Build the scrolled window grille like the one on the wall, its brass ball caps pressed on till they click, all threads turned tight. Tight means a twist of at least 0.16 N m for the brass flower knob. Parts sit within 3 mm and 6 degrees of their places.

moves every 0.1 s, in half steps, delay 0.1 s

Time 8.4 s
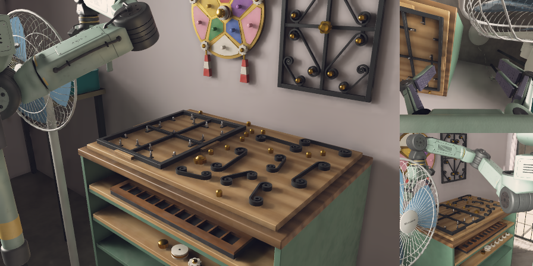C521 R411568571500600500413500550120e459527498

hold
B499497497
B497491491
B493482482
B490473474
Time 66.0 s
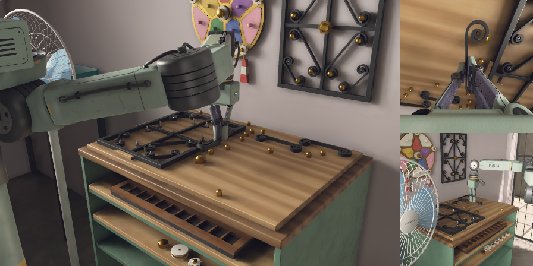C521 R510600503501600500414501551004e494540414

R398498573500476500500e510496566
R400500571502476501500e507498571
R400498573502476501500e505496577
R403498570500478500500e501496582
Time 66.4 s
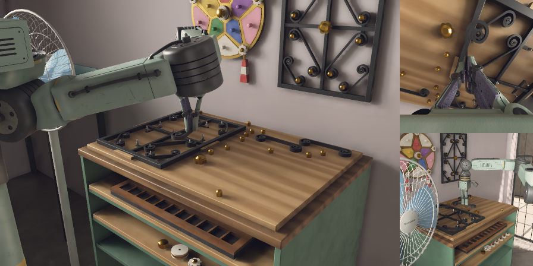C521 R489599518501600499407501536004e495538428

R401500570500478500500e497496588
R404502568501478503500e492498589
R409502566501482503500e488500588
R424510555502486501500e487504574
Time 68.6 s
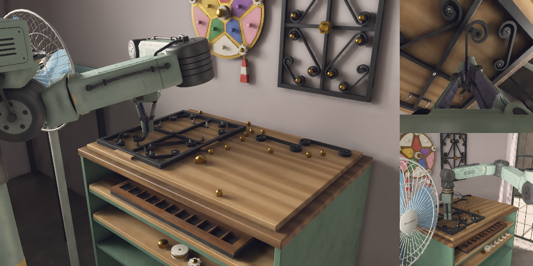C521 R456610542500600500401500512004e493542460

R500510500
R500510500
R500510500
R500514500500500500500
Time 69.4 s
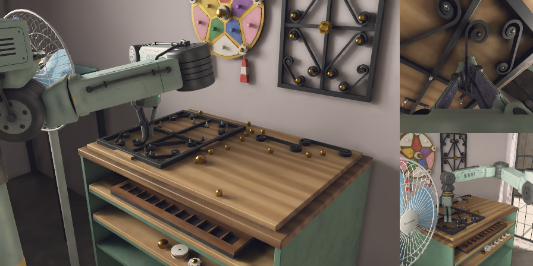C521 R456614542500600500401500512004e493545460

R500502500
hold
hold
R500500500
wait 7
R500500500500500500510
R500500500500500500508
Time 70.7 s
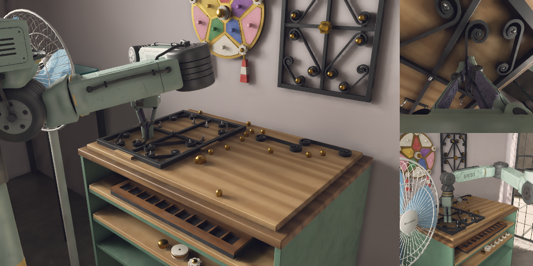C521 R456614542500600500401500512004e493545460

hold
hold
R500498500
R500488500
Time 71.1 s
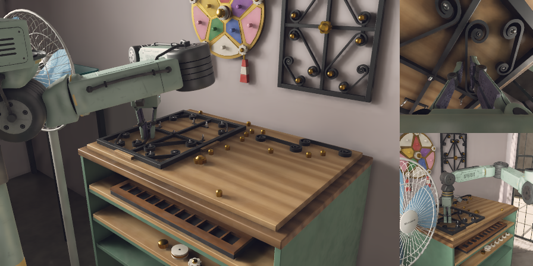C521 R456614542500600500401500512014e493545460

R502472501500502500500
R509452499500510500500
R521438495500518500500
R549436489501530498500e499460468
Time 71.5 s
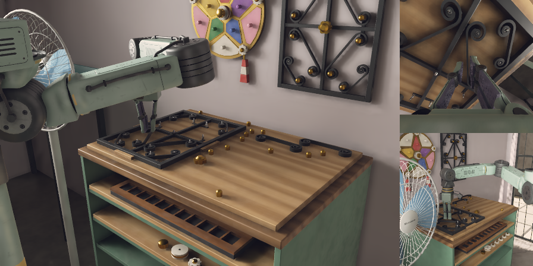C521 R457607542500600500401500516014e493543460

R577444482501542498500
R603458477503552499500
R612476476504558500500e507488443
R617492473505564498500e505490448
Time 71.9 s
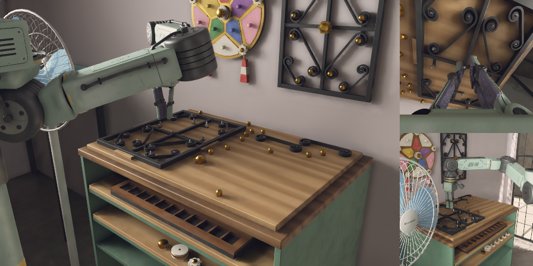C521 R474596538501600502411500546014e494537451

R617498473503568497500e504494456
R619500474505572498500e503498463
R619500474506574500500e502498467
R617500473506574500500e502500473
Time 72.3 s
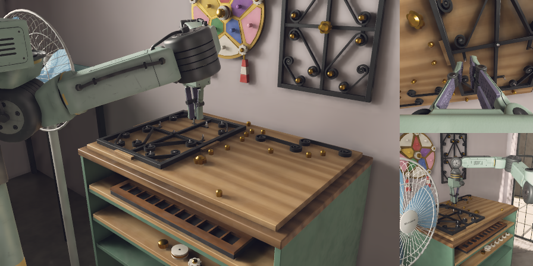C521 R498596533503600504445499583014e495536441

R617500473507576498500e502502484
R614500475507574498500e500502487
R614502475506572500500e501506496
R616500475508570501500e503510503
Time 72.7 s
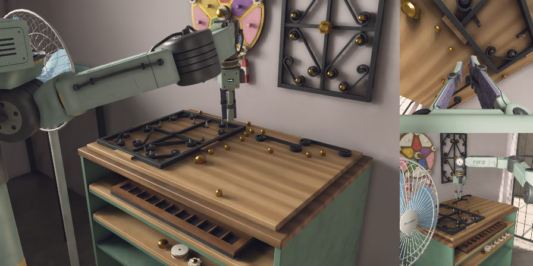C521 R523596527505600506496494600014e495536437

R619500474508568501500e503512510
R614500475508562501500e502512518
R614502477508558501500e503516531
R607506478506548500500e500518539
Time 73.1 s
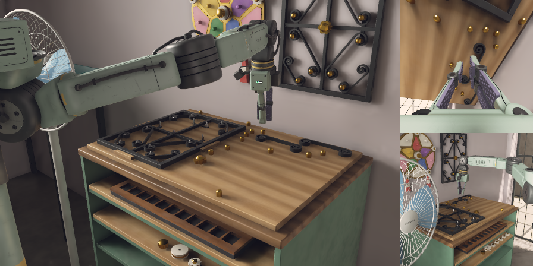C521 R548595522507599509543489590014e496538439

R600510480504540500500
R571522486503530499500
R546536492503520499500
R522536500
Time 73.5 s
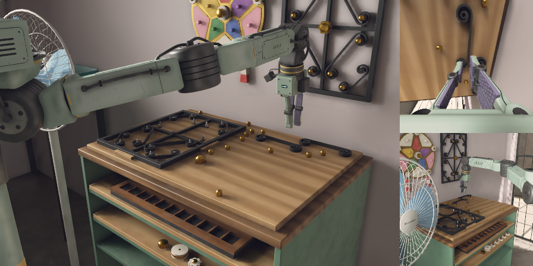C521 R566599517508599510566487574014e496543448

R509530504501502498500
R502518505
R501510503
hold
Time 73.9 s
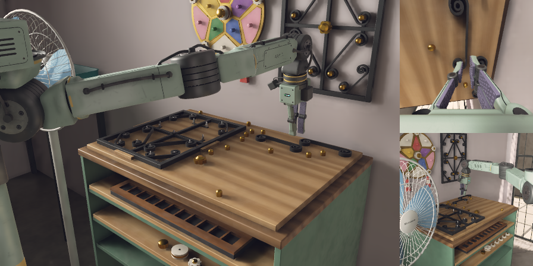C521 R568604518509599510568487572014e496547450

hold
hold
B503497500
B510489500
B518479500
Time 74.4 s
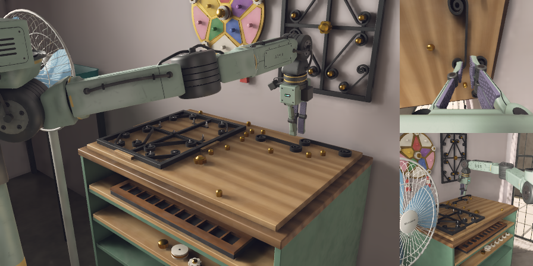C521 R569604518509599510568486572014e496547450

B524472500
B526470500
B524473500
B517481500
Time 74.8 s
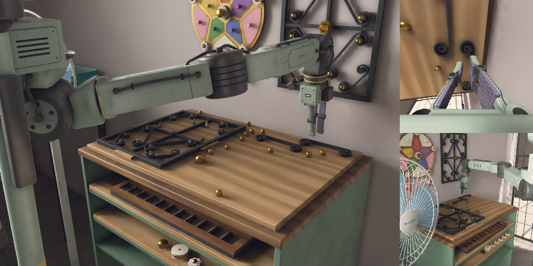C521 R584604518509599510568486572014e510547450

hold
hold
hold
hold
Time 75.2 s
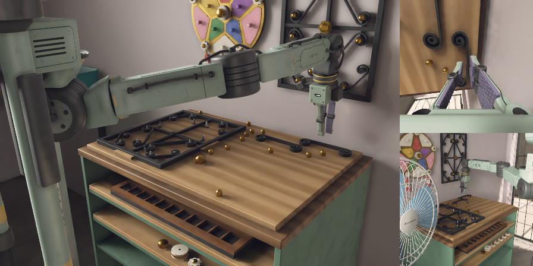C521 R589604518509599510568487572014e517547450

hold
hold
hold
hold
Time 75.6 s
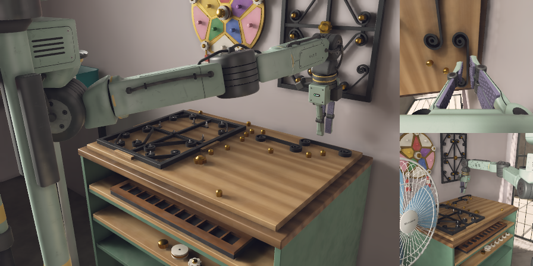C521 R588604518509599510568486572014e516547450

hold
R501510503
R505522504
R506536507
R508542507
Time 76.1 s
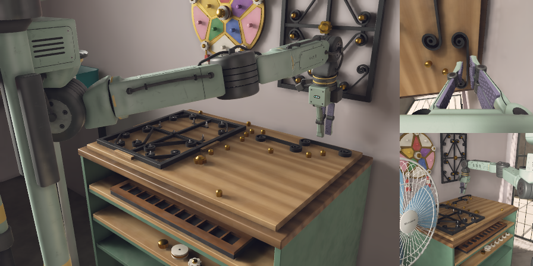C521 R589606518509599510568487572014e517549451

R505538504
R504524501
R502514501
R501508503
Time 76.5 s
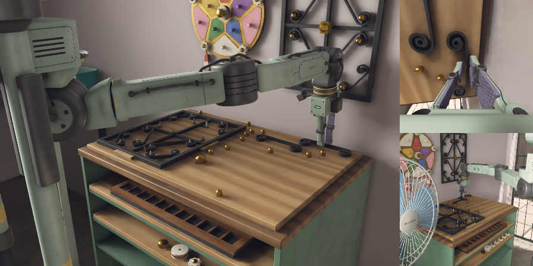C521 R590614519509599510568487572014e517553453

hold
hold
hold
R500500500501500498486
hold
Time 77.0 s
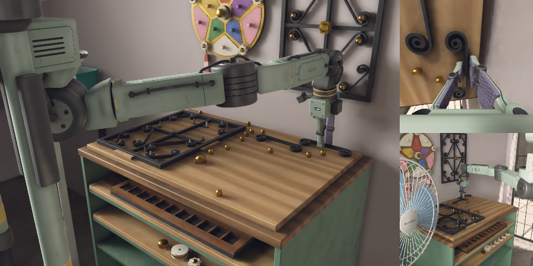C521 R590615519509599510568487572014e517554454

hold
hold
hold
hold
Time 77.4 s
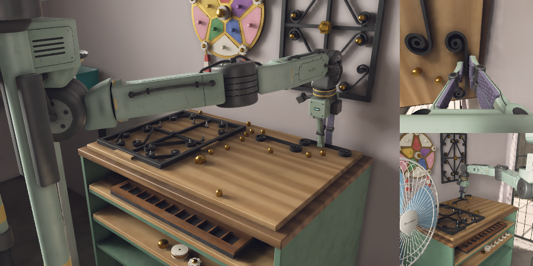C521 R590615519510599510567486572008e517553453

hold
hold
hold
hold
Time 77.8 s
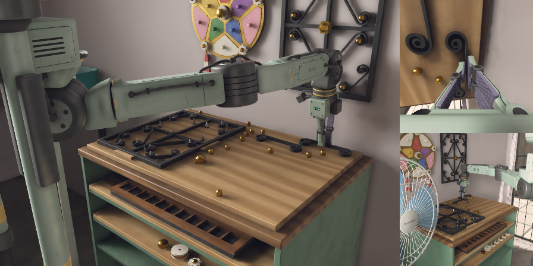C521 R590614519510599510568486572004e517553453

R500496500
R499484497
R493464497500494500500
R481444495498486499500
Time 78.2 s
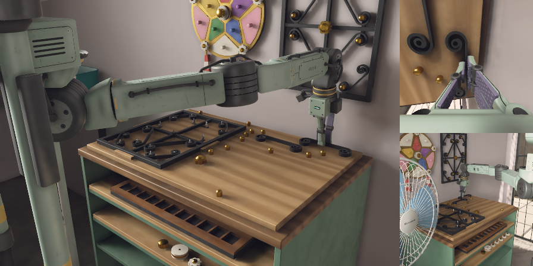C521 R590613519510599510567486572004e517553452

R457438501496472499500e502458467
R428444509494460498500e501452453
R404460517492448499500e497458452
R387476522492438499500e499472457
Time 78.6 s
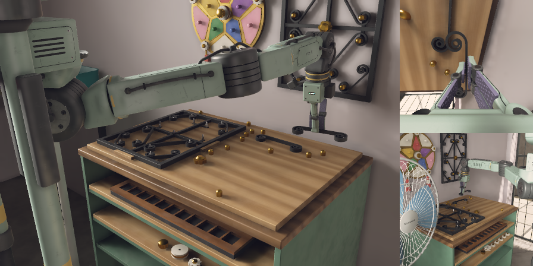C521 R581602519509599510553487584004e517545445

R386490525491432501500e497482469
R388498526491428501500e499490485
R393500528491424501500e498490495
R397500530492424499500
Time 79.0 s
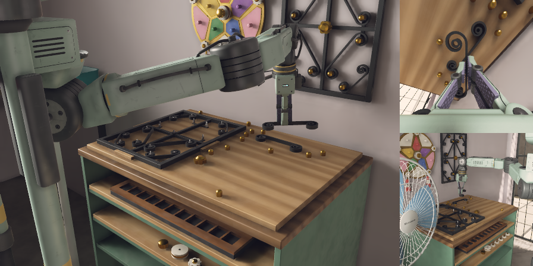C521 R558599524507599507508492599004e516540437

R398498532492424499500
R403500532491426501500
R402500534493424502500e499500525
R404500534495424502500e498498529
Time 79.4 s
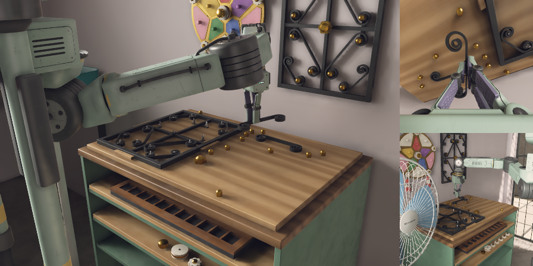C521 R537599530505600504454498589004e516539439

R400498537495426502500e497500537
R395500540495426502500e496504545
R396500544495430502500e494504551
R400502544497438503500e491504557
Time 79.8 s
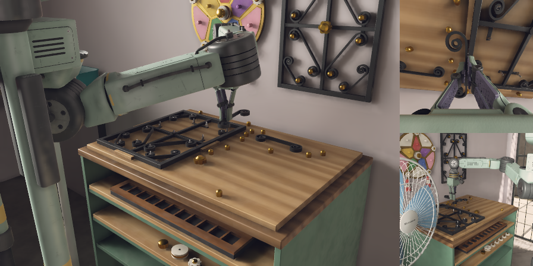C521 R519599537502600502419500558004e516539446

R417512539497452501500
R439526531497464501500
R462532522499476502500
R486530510
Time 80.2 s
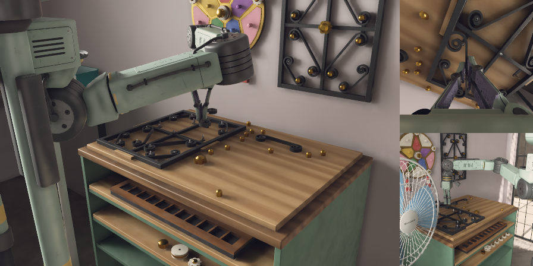C521 R498602546500600500401501517004e514541457

R497524501
R502516501500500500500
R502508501
R500504500
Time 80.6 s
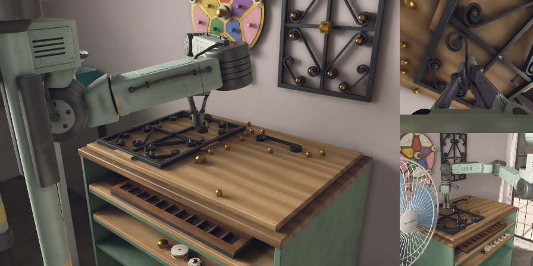C521 R496607547500600500401500513004e514545459

hold
hold
hold
R500502500
R499506502
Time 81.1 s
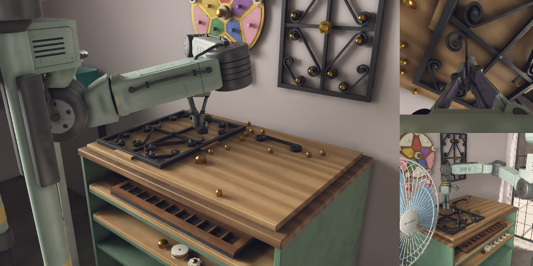C521 R496608547500600500401500513004e514545459

R497510501
R497510501e500498500
R500510500
R500508500
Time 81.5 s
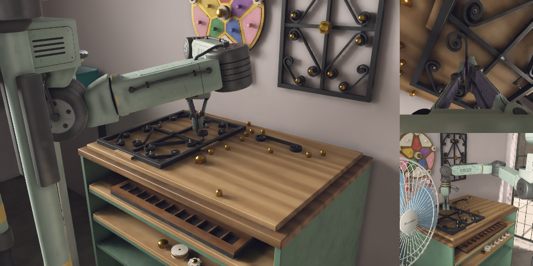C521 R496610548500600500401500513004e514546459

R500510500
R500510500
R500510500
R500510500
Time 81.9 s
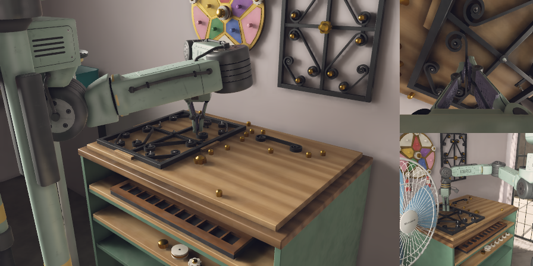C521 R496612548500600500401500513004e514547459

R500510500
R500510500
R500508500
hold
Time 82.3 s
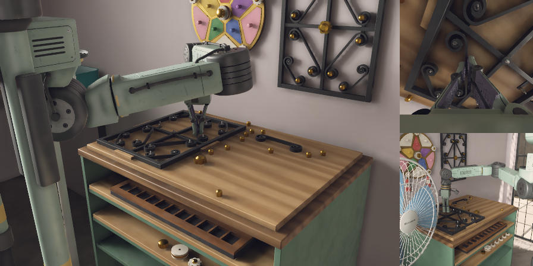C521 R496614548500600500401500513004e514548459

hold
R500500500
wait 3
R500500500500500500510
R500500500500500500508
hold
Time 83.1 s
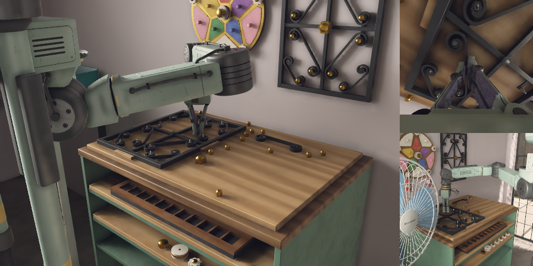C521 R496614548500600500401500513005e515548459

hold
R500496500
R500484500
R503468499500496500500
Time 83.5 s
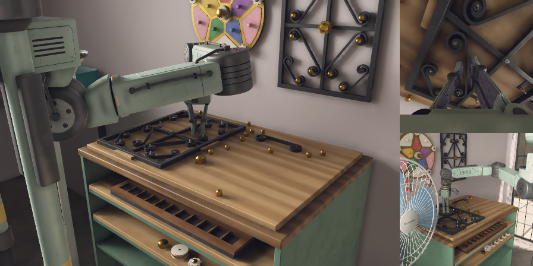C521 R496613548500600500401500513014e515548459

R513450494500492500500
R534442489500484500500
R565448480500474500500e504478467
R592464471500464500500e506486462
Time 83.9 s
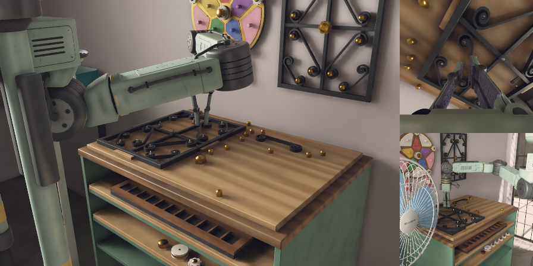C521 R501603546500600500400500504014e514544458

R609482466500456500500e508500460
R614494464500452500500e508510467
R616500465500450500500e507514471
R617500463501448498500e506512479
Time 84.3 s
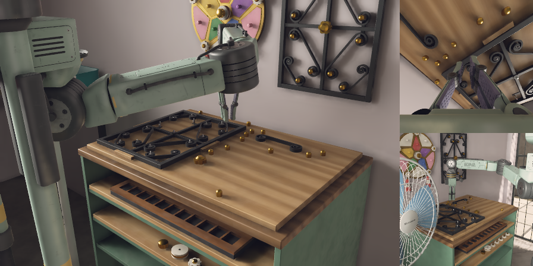C521 R524600539499600500404499472014e516544450

R617500463501448498500e504510484
R617502463501450498500e503508497
R609504466499458497500e500508504
R590512472499468497500e500508511
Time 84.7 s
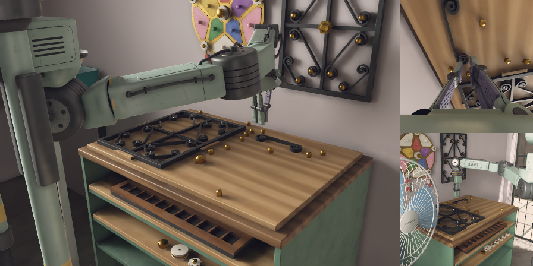C521 R548600531499600500420499440014e517546447

R565526480501478498500
R543536488501484498500
R518536496
R504526500
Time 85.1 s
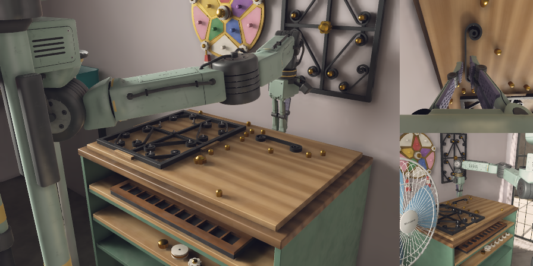C521 R561605527499600500430500429014e517550448

R497516501
R500508500
hold
R500500500
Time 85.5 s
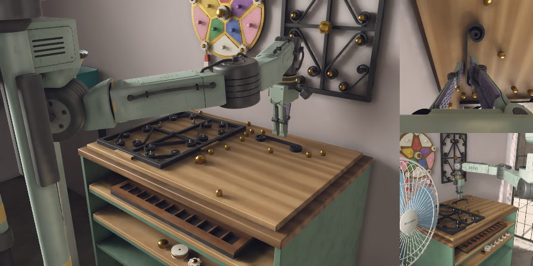C521 R561608527500600500430500429014e517552448

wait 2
R499516502
R499530502500502500500
R499534502
R500524500
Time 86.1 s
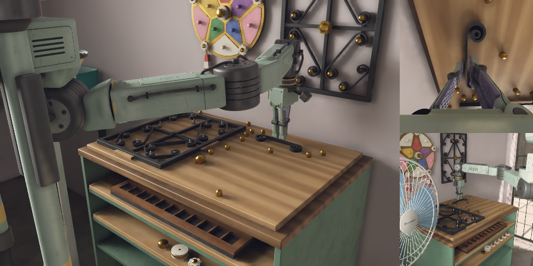C521 R560611528500600500429500429014e517553448

R498514499
hold
hold
hold
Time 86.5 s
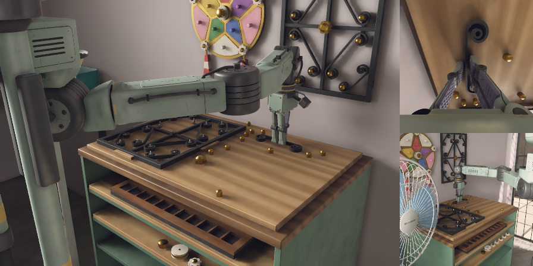C521 R560615528500600500429500429014e518555448

R500500500500500500486
hold
hold
hold
hold
